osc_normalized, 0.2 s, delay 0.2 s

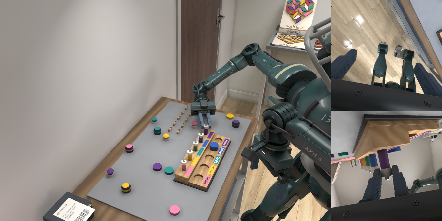R 327 -366 89, 21 93 -31, -98 21 -1, 21. L 376 153 287, 0 0 -100, 0 -100 0, 110. Base. Camera 780 639 913, -22 -80 -56, -96 28 -3

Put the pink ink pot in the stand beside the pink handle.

[0.000, 0.000, 0.000, 0.000, 0.000, 0.000, 0.37, 0.000, 0.000, 0.000, 0.000, 0.000, 0.000, -1.00, 0.000, 0.000, 0.000]
